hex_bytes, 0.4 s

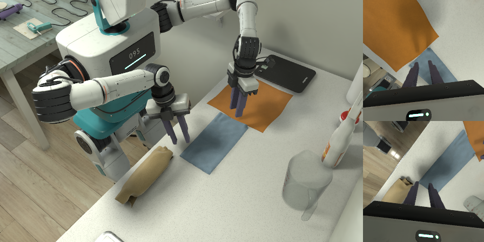R -25 854 703, 24 96 -12, 97 -25 -7, 33. L 172 848 828, -6 100 -3, 33 -1 -94, 33. Base. Camera 1837, -2 74 68, 100 3 0

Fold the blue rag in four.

87C86281583380F4FBBDE7DB9348338CF754B15BE6800800800
